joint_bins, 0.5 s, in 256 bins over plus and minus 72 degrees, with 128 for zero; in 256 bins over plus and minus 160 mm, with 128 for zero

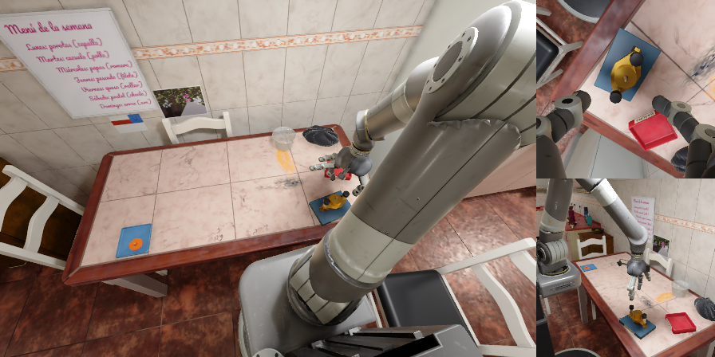R joints 66 17 30 128 -25 45 -70, 376 -258 228, 0 0 -100, 85 52 0, 76, tips 0 -55 176, 30 124 157, 0 44 178, -30 124 157. Torso joints 828. Base. Camera 10 137 902, 56 -15 -82, -27 -96 0

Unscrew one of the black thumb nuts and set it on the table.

120 130 121 131 130 121 170 71 128 141 128 128 128 128 128 120 128 128 128 128 128 128 128 128
